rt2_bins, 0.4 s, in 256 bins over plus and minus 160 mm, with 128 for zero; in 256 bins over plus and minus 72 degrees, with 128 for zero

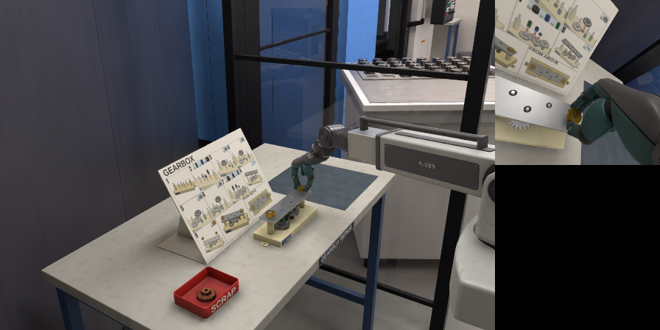R 685 -236 102, 0 1 -100, 96 -28 -1, 24, tips 15 27 122, 24 66 123, 7 67 123, -8 28 67, -17 30 58. Base. Camera 22 999 778, 53 -75 -39, -82 -57 -3

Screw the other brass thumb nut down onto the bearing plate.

0 127 128 127 128 128 47 230 128 128 128 128 128 128 128 128 128 128 128 127 128 128 127 128 128 128
